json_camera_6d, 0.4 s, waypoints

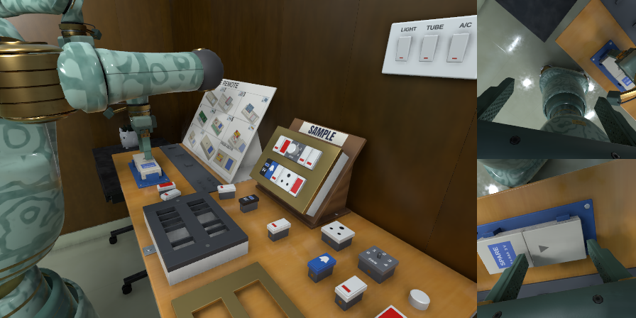R -303 -24 822, 2 94 35, -50 -29 82, 81. L -488 -254 800, 0 92 38, 87 19 -46, 110. Base. Camera 350, 0 -92 -38
{"right": {"position": [-0.303, -0.024, 0.822], "rotation": [-0.868, 0.192, -0.458, -0.496, -0.291, 0.818], "gripper": 0.081}, "left": {"position": [-0.488, -0.254, 0.800], "rotation": [0.498, -0.332, 0.802, 0.867, 0.193, -0.459], "gripper": 0.110}, "base": [0.000, 0.000, 0.000]}

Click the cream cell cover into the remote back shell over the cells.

{"right": {"position": [-0.310, -0.023, 0.817], "rotation": [-0.868, 0.201, -0.455, -0.497, -0.330, 0.803], "gripper": 0.081}, "left": {"position": [-0.488, -0.254, 0.799], "rotation": [0.498, -0.332, 0.801, 0.867, 0.193, -0.459], "gripper": 0.110}, "base": [0.000, 0.000, 0.000]}
